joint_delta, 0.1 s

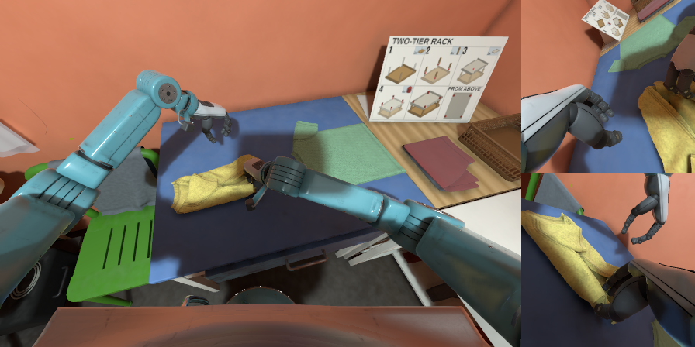R joints 50 19 -69 108 16 -74 47, 466 19 815, 8 4 -100, 87 49 9, 28, tips 15 25 125, 21 68 126, 4 68 125. L joints 61 27 -43 85 57 -72 -9, 598 131 893, 0 0 -100, -70 71 0, 30, tips 15 -24 124, 21 -69 125, 4 -69 125. Torso joints 271. Base. Head 0 55. Camera 155 0 1315, 57 0 -82, 0 -100 0

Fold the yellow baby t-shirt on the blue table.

R522500510506547481477502t500499500i500501500m500502500 L500500500500500500500501t500500500i500500500m500500500 E500500
